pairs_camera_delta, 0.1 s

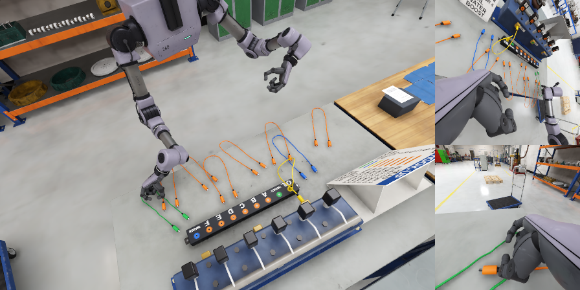R -282 247 948, 14 92 35, -98 7 20, 13, tips 16 27 108, 23 65 109, 5 44 74, -11 40 66, -27 38 60. L 218 -280 959, -94 30 16, -32 -94 -12, 12, tips 15 -27 108, 23 -66 109, 5 -43 74, -11 -40 66, -27 -37 59. Base. Camera 893, -13 -60 -79

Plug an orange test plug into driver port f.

R: position x=-1 y=+1 z=-1 rotation rx=-0.1 ry=+0.0 rz=-0.2 grip=+1 thumb thumb_x=+0 thumb_y=+0 thumb_z=+0 index index_x=+0 index_y=+1 index_z=+0 middle middle_x=+0 middle_y=+0 middle_z=+1 ring ring_x=+0 ring_y=+0 ring_z=-1 little little_x=+0 little_y=+0 little_z=-1 | L: position x=-1 y=+1 z=+0 rotation rx=+0.0 ry=+0.0 rz=+0.2 grip=-1 thumb thumb_x=+0 thumb_y=+0 thumb_z=+0 index index_x=+0 index_y=+0 index_z=+0 middle middle_x=+0 middle_y=+0 middle_z=-1 ring ring_x=+0 ring_y=+0 ring_z=+0 little little_x=+0 little_y=+0 little_z=+0 | base forward=-4 left=+5 turn_left=+1.9
